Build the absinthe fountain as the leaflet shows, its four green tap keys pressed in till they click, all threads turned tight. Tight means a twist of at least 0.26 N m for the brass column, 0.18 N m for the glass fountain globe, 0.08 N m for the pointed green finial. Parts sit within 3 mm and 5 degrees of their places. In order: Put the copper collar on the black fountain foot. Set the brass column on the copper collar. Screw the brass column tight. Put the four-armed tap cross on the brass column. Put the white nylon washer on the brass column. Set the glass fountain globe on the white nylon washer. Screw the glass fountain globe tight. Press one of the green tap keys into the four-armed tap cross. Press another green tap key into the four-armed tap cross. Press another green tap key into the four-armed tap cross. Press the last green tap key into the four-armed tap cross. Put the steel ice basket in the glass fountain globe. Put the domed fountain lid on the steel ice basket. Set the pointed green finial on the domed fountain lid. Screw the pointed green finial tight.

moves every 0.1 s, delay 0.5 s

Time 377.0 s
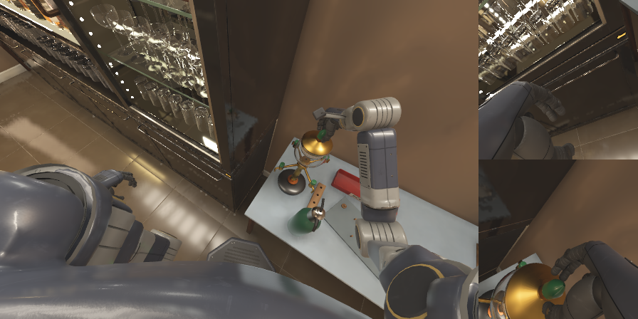C560 R572621346501600500504500600038t515520624i524574626m506573626r490540562l479539556e583617260 L396651305500600500460501408041t515481624i524425626m506426626r490460566l479461559e444630255 E512560

R499499499501447500500
R499499499501447500500r500500501
R499499499500451501500
R500499499500470501500
R500499499
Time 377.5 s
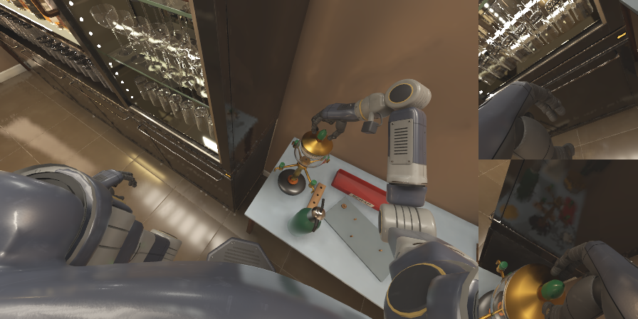C560 R572621346500600499417500556038t515520624i524573626m507573626r490540565l479539559e594607265 L396651305500600500460500408041t515481624i524425626m506426626r490460566l479461559e444630255 E512560

hold
hold
hold
hold
R501500498t500505500i500494500m500494500
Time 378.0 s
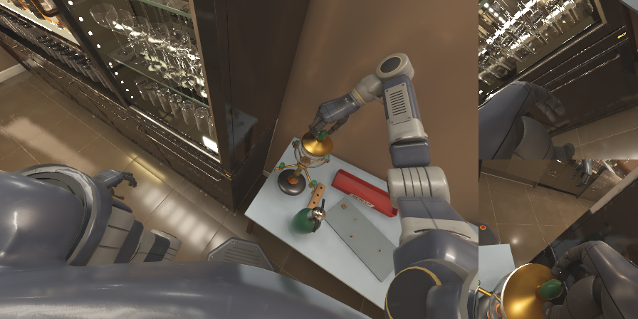C561 R572621346499600500402499482038t515520624i524573626m507573626r490540566l479539560e594590281 L396651305500600500460500408041t515481624i524425626m506426626r490460566l479461559e445630254 E512560

R503500497e504497499
Rt500505500i500493500m500494500
Rt500504500i500493500m500494500
Rt500504500i500493500m500494500
Rt500504500i500493499m500500499
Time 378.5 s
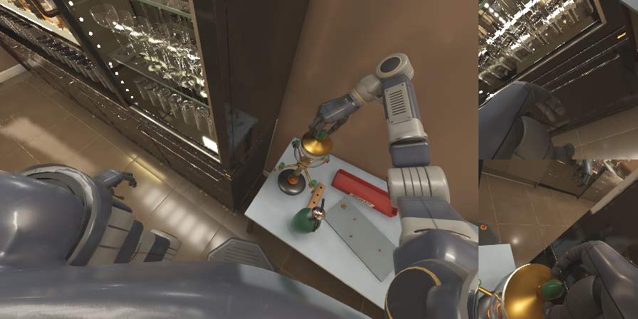C560 R572621346499600500402499482038t515520624i524573626m507573626r490540566l479539560e594590282 L396651305500600500460501408041t515481624i524425626m506426626r490460566l479461559e444630255 E512560

Rt500504499i500496499m500497499
Rt501514496i499493497m499493497r500500498l500500498
R499499499t501519494i498490496m499490496r500500497l500500497
R498499500m499492497r500500497l501500497
R498499500t502518495i498490497m500491497r500500497l501501497
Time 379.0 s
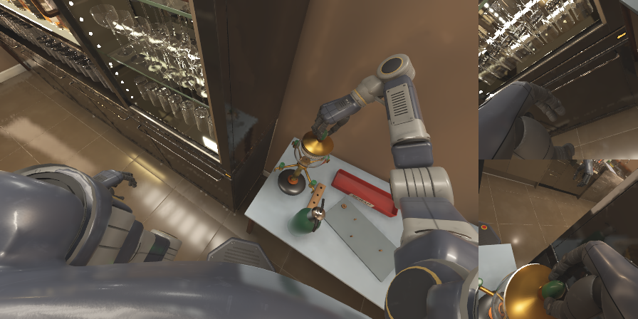C560 R573621345499600500402499482022t515526625i524562626m507564626r490540566l479539560e595590281 L396651305500600500460500408041t515481624i524425626m506426626r490460566l479461559e444630254 E512560

R498499500r500500497
R498503499t502519495i498489497r500500497l500500498
R499506499500503500500t502520494r500500497l500500498
R500506499500522499500t502521493i498489496m500491496l500500498
R500506499500542499500t502524492i498488496m499490496r500501498l500501498
R501506498500551500500t503526491m499489496r500501498l500501498
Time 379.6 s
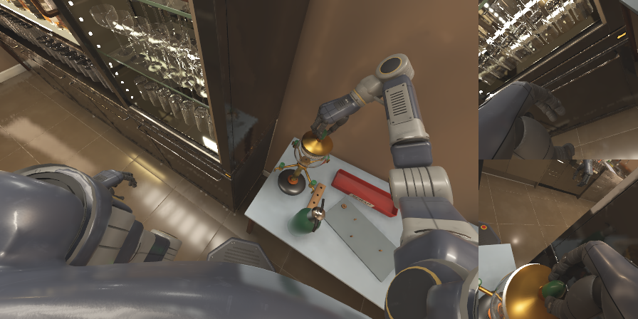C560 R572621346499600500402499482019t515528624i524561625m506562625r490540562l479539556e595590281 L396651305500600500460500408041t515481624i524425626m506426626r490460566l479461559e444630254 E512560

R501506498500554501500
R501506498499554501500i497488495r499501499l500501499
R501506498499553500500e486528471
R501506498499553500500
R501506498499553500500i498487495m500488495r500502499
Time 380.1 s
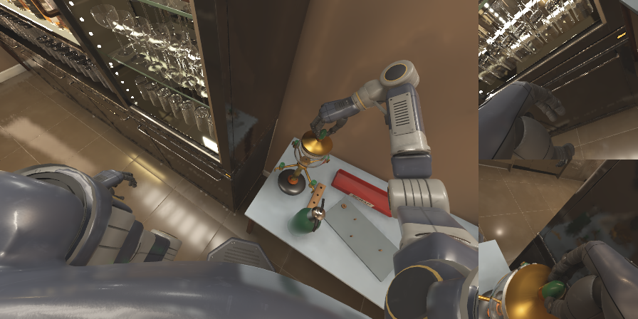C560 R572622346500600501401500515018t515528624i524560625m506561625r490540558l479540553e596597275 L396651305501600500460501408041t515481624i524425626m506426626r490460566l479461559e445630255 E512560

R500506498499553500500
R500506497500554500500
R500506497500554500500
R500506497499553500500e485498520
R500506497499553501500e486492527
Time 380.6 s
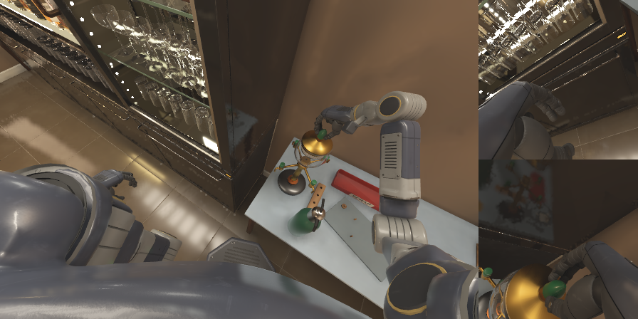C560 R572622346500600501460500592018t515529624i524561625m506562625r490541557l478541551e590613260 L396651306500600500460500408041t515481624i524425626m506426626r490460566l479461559e445630255 E512560

R500506497499550500500
R500505497499531500500
R499505497499511500500
hold
hold
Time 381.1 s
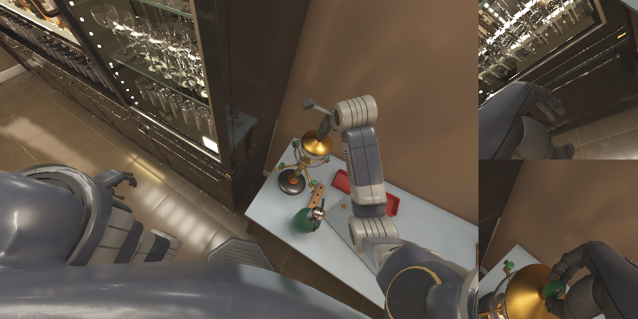C560 R573622346500600501556499583018t515529624i524561625m506562625r490543556l478541551e580616264 L396651306500600500460500408041t515481624i524425626m506426626r490460566l479461559e445630255 E512560

R501503498t503519495i498490497m500491497
R500501498t501506498i499497499m500497499
R500500498t500499500i500501500m500501500
R500499498500497500500t500498500i500502500m500502500
R501499498500478500500t500497500i500503500m500503500
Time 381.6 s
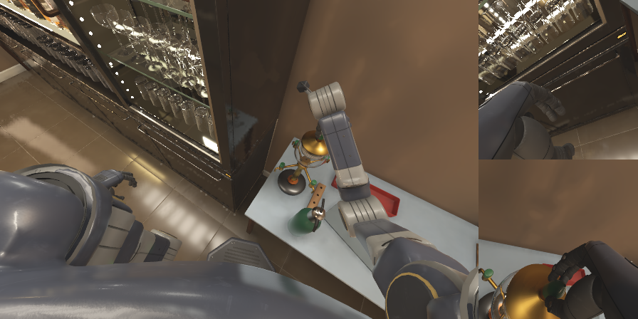C560 R572622346500600501588499548018t515529624i524561625m506562625r490543556l478541551e576613272 L396651305500600500460501408041t515481624i524425626m506426626r490460566l479461559e445630255 E512560

R501500498500458500500t500497500i500504500m500504500
R501499498500449500500t499492500i500510500m500509500r500498503l500499502e518509471
R501499498500447501500t500495500r500498506l501498506
R501500498500447501500i499506500r500499504
R501500499501448500500r500500502l500500502
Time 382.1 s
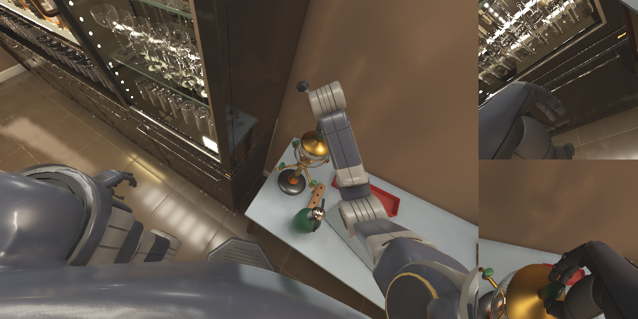C560 R572621346500600500588500548021t515527624i524562625m506563625r490543556l478541551e576613272 L396651305500600500460500408041t515481624i524425626m506426626r490460566l479461559e445630254 E512560

R501499500501448500500r500500502l500500502
R500499500500447501500
R500499499500447501500t500501500r500500502
R501499499500448501500r500500502l500500502
R500499499500448501500r500500502
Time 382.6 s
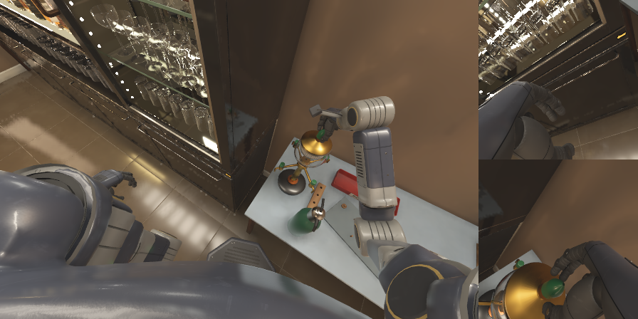C560 R572622346500600499513501599038t515520624i524573625m506573625r490541561l479539556e584616260 L396651305500600500460501408041t515481624i524425626m506426626r490460566l479461559e444630255 E512560

R500499499500447501500r500500502
R499499499500447500500l501500500e504461536
R499499499501451500500r500499501
R500499499501470500500
hold
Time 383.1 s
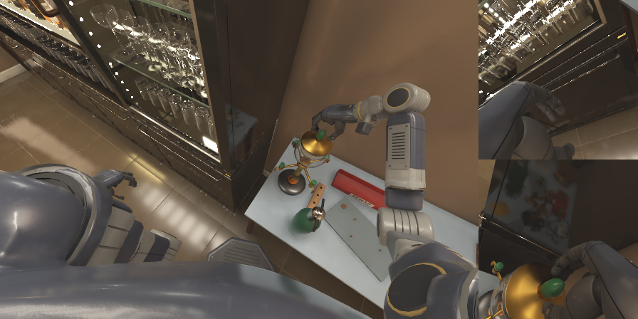C560 R572622346500600500423500564038t515520624i523573625m506573625r490541564l478539558e594607265 L396651305500600500460500408041t515481624i524425626m506426626r490460566l479461559e444630255 E512560

R500499497500499500500
hold
R501500499t500503500i500496500m500496500
R501501499t500504500i500495500m500495500
R500500498t500504500i500495500
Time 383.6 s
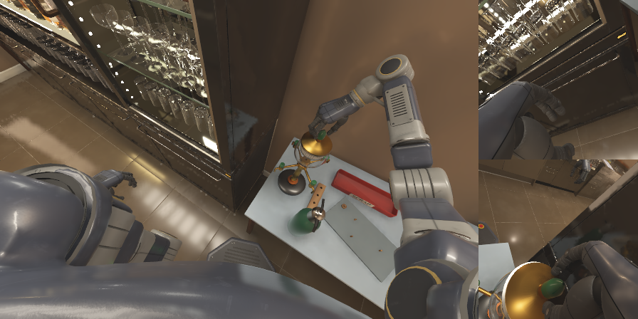C561 R572621346500600500401500483038t515520624i523573625m506573625r490540566l479539559e595590281 L396651305500600500460500408041t515481624i524425626m506426626r490460566l479461559e445630254 E512560

Rt500503500i500495500m500495500
Rt500503500i500495500m500495500
Rt500503500i500495500m500495500
Rt500503500i500494500m501500500
Rt500504500i500494500m500501500
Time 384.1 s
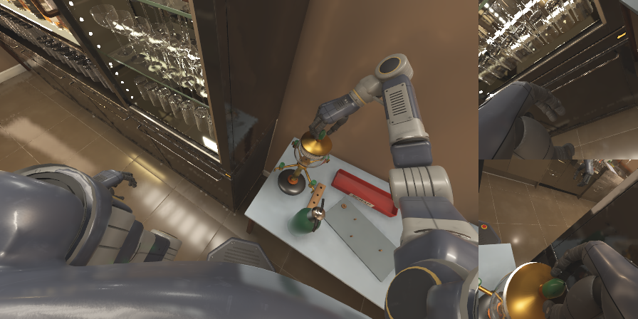C560 R572621346500600500402500482033t515523624i523570625m506570625r490540566l479539559e595590282 L396651305500600500460500408041t515481624i524425626m506426626r490460566l479461559e444630255 E512560

Rt500503499i500498499m500497499
Rt501513496i499494497m499492497r500500498l500500498
Rt502522493i498489496m499488496r500500497
Rm500490496r500500497l501500497
R500500499t501516495i498491497m500493497r500500497
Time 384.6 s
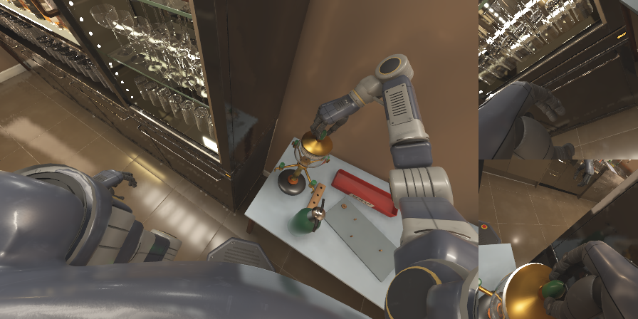C560 R572621345500600500402500482022t515527624i524563626m506564625r490540566l479539559e595590281 L396651305500600500460500408041t515481624i524425626m506426626r490460566l479461559e445630254 E512560

R500503499r500500497l501500498
R500506499500504500500r500500497l500500498
R500507499500522500500t502518494i499490497m500492497r500500497l500500498
R501506499500542500500t502521493m500492497l500500498
R501506499499552500500t502524492i498489496m500491497r500501497l500501498
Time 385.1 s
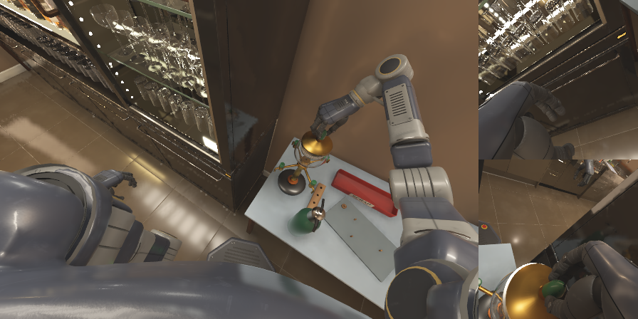C560 R572621345500600500402500482019t515529624i524562625m506562625r490540563l479539557e595590281 L396651305500600500460500408041t515481624i524425626m506426626r490460566l479461559e444630254 E512560

R501506499499554500500l500501498e496535462
R501506499500553500500t503522493
R501506499500553500500i498488496m499490496r499501499l500501499
R501506499499554500500
R501506498499553501500
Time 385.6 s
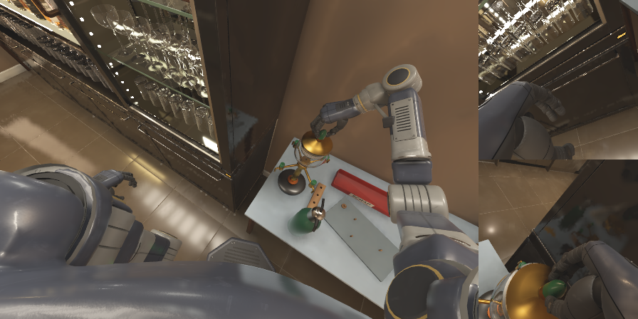C560 R572622346500600501403500525018t515529623i524561625m506562624r490540559l479540553e596597275 L396651305501600500460501408041t515481624i524425626m506426626r490460566l479461559e445630255 E512560

R501506498500553500500r500502499
R501506498500554500500
R501506498500554500500
R501506498499553500500e485497521
R501506498499553500500e486492527
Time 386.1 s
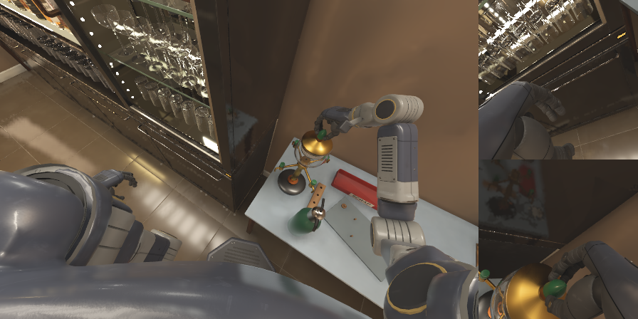C560 R573622346500600500470500595018t515530623i524561625m505562624r490541557l478541551e591613260 L396651306501600500460501408041t515481624i524425626m506426626r490460566l479461559e445630255 E512560

R501506497499550500500e484490529
R501505497500531500500
R501505497499511500500
hold
R501505497499501500500
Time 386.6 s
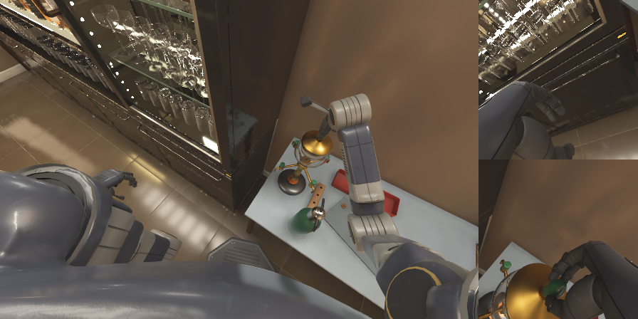C560 R573622346500600501564500577018t515530623i524562625m505562624r490543556l478541551e581616264 L396651306500600500460501408041t515481624i524425626m506426626r490460566l479461559e445630255 E512560

hold
Rt501517495i498490497m500493498
R500503497t500506499i499497499m500497499
R501500497t500499500i500501500m500501500
R501499498t500498500i500502500m500502500
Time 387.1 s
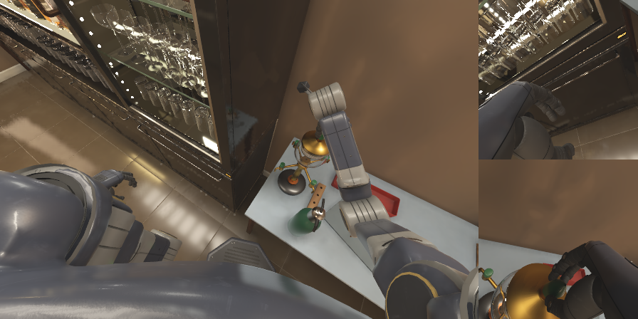C560 R573622346500600501588499548018t516530623i524562625m505562624r490543556l478541551e576613272 L396651305501600500460501408041t515481624i524425626m506426626r490460566l479461559e445630255 E512560

R501498498500496500500t500497500i500503500m500503500
R500498498500477500500t500496500i500504500m500504500
R500499498500458501500t500493500i500509500m500507500r500498504l500499502
R501500498500449501500t500495501m501506501r500499504l500498505
R501499498501447500500m501505501r500498507l500499504e518505474
R501499499501448500500
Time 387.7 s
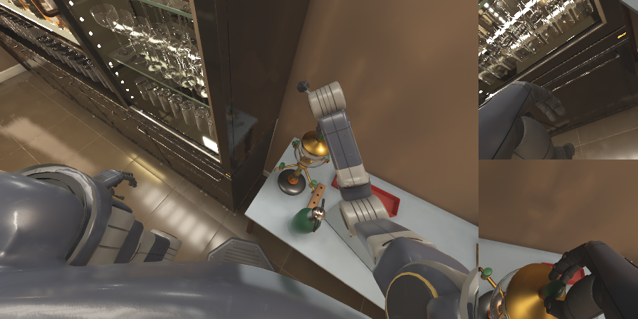C560 R572622345500600500588500547022t516527624i524564625m505564624r490543556l478541551e576613272 L396651305500600500460500408041t515481624i524425626m506426626r490460566l479461559e445630254 E512560

R501500500500448501500r500500503l501500502
R500500500500447501500r500500502
R500499500501447501500i499500500r500500502l500500502
R501499499501448501500l500500502
R501499498500448501500r500500501
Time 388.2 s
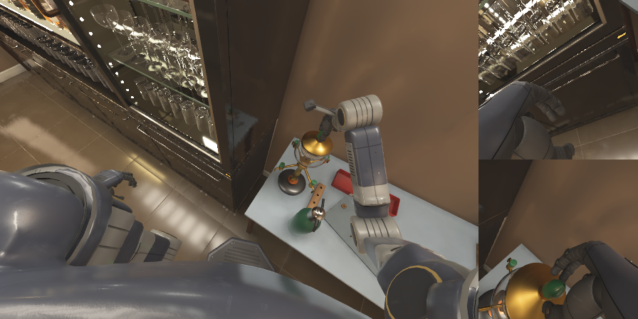C560 R572622345500600499542501591037t515521624i524573625m506572625r490541560l478540555e583617261 L396651305500600500460501408041t515481624i524425626m506426626r490460566l479461559e445630255 E512560

R500498499500447500500r500500501
R499498500500447500500
R499499499500447501500l500499501
R499499499501451501500
R499499499501470500500
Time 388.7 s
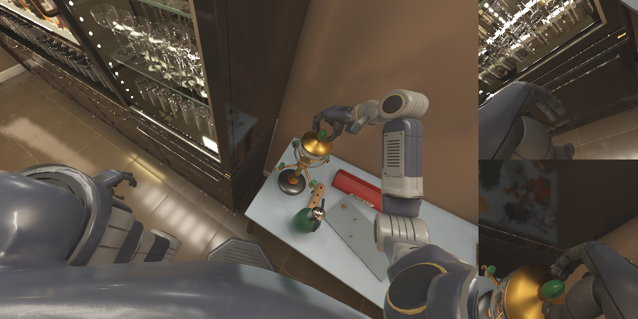C560 R572622346500600500438500578038t515520625i524573625m506573625r490540565l478540558e593610261 L396651305500600500460500408041t515481624i524425626m506426626r490460566l479461559e444630255 E512560

hold
Rl501500500
hold
hold
hold
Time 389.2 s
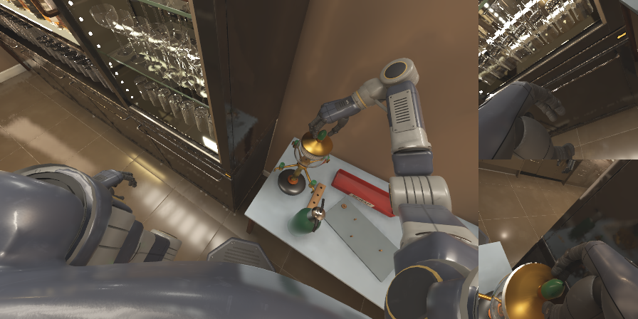C560 R572621345499600500400499490038t515520625i523573625m506573625r490540566l478539560e595592280 L396651305500600500460500408041t515481624i524425626m506426626r490460566l479461559e444630254 E512560

R501500499t500506500i500495500m500495500
R502500498
Ri500495500m500495500
Rt499505500i500495500m500495500
Rt499505500i500495500m500495500
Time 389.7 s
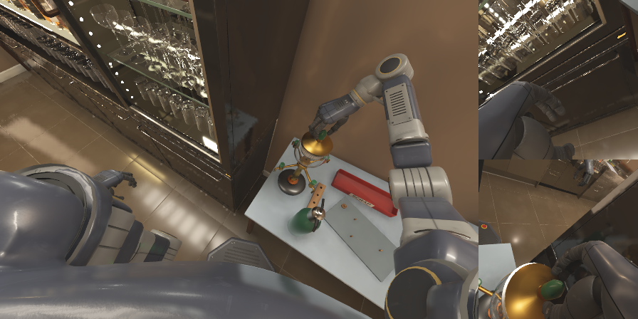C560 R572621346500600500402500482038t515520625i523573625m506573625r490540566l479539560e595590282 L395651305500600500460501408041t515481624i524425626m506426626r490460566l479461559e444630255 E512560

Rt500505500i500495500m500495500
Rt500500499i500497500m500501500
Rt501509497i500496499m500496498r500500499l500500499
Rt502519494i499492497m500491496r500500497l500500497
R499499499l501500497
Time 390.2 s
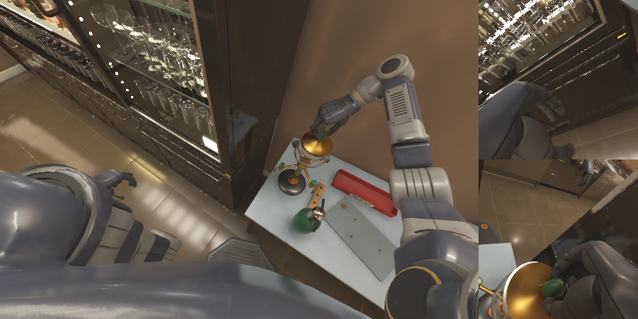C560 R573621345500600500402500482025t515527625i523567625m506567625r490540566l479539560e595590281 L396651305500600500460500408041t515481624i524425626m506426626r490460566l479461559e444630254 E512560

R498499500i499492497r500500497
R498500500r500500497l501501497
R499503499e502497501
R499506499500503500500r500500497l500500498
R500506499500522500500t502520494i498491498m499491497r500500497l500500498
R501506499500543500500t502522492i498490497m499490496l500500498
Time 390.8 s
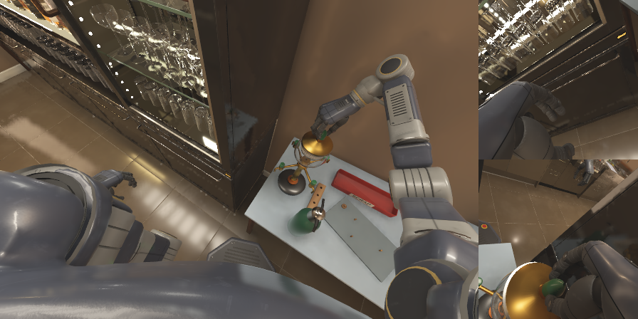C560 R572621345500600500402500482019t515530624i524564625m507564625r490540563l479539557e595590281 L396651305500600500460500408041t515481624i524425626m506426626r490460566l479461559e444630254 E512560

R501506498499552500500t503524491i498488497m499489496r500501497l500501498
R501506498499553500500i498488496
R501506499500553500500l500501499
R501506499500553500500r499501499l500501499
R501506499500554500500
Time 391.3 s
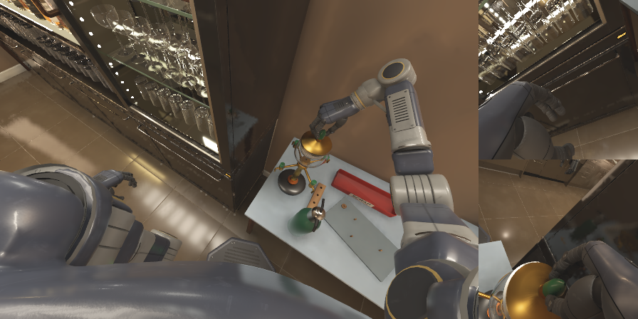C560 R572622346500600501400500505018t515531624i524564625m506564625r490540559l479540553e597593279 L396651305501600500460501408041t515481624i524425626m506426626r490460566l479461559e445630255 E512560

R501506499500554500500e481519485
R501506499500553500500i498487496r500502499l500501500
R502506500499553500500
R502506499499554501500
R502506499500554500500
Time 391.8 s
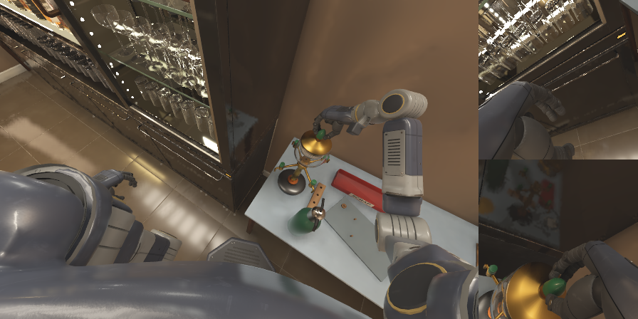C560 R572622346500600500451500587018t515532624i524564625m506564625r490542557l478541551e593611262 L396651306501600500460501408041t515481624i524425626m506426626r490460566l479461559e445630255 E512560

R501506499499553500500e484493527
R501505499499550500500e485489530
R501505498500532499500
hold
R502505498499502500500
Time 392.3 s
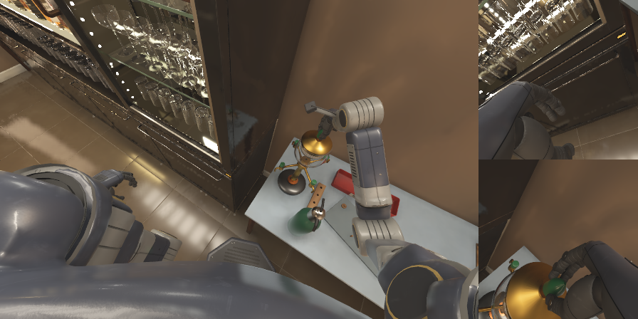C560 R572622346500600501548500588017t515532623i525564625m506564625r490543556l478542551e583617261 L396651306500600500460501408041t515481624i524425626m506426626r490460566l479461559e445630255 E512560

hold
Rt502517495i498490497m500491497
R502503498t500506498i499497499m500497499
R502500498t500499500i500501500m500501500
R502499498t500498500i500502500m500502500
